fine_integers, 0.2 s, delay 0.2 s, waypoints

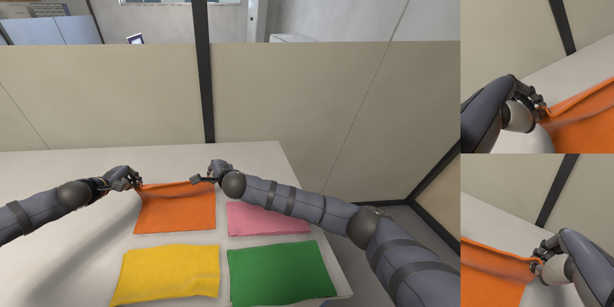R 622 73 938, 29 33 -90, 94 7 33, 0, tips 18 46 122, 22 59 126, 3 53 124, -12 50 121, -28 51 110. L 599 341 933, 35 -21 -91, -94 -9 -33, 0, tips 17 -46 122, 25 -58 126, 4 -54 124, -12 -50 122, -28 -52 110. Base. Head 0 38. Camera 136 0 1437, 79 0 -62, 0 -100 0
62233,7282,93844,20191,22968,7146,0,1751,4550,12227,2175,5920,12631,311,5282,12418,-1237,4981,12136,-2775,5111,10957,59884,34083,93319,-21663,20649,-6224,0,1742,-4585,12162,2455,-5779,12618,360,-5423,12429,-1249,-5004,12152,-2761,-5213,10961,0,0,0,10,6624

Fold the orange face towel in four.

58882,7097,92346,19830,22733,7506,0,1875,6967,10906,1982,3869,11793,412,4623,12063,-1237,5043,12134,-2766,5100,10956,56727,33734,91881,-21332,20433,-6636,0,1943,-6811,10939,1968,-3782,11758,433,-4728,12099,-1250,-5088,12149,-2755,-5304,10962,37,-1,5,10,6651
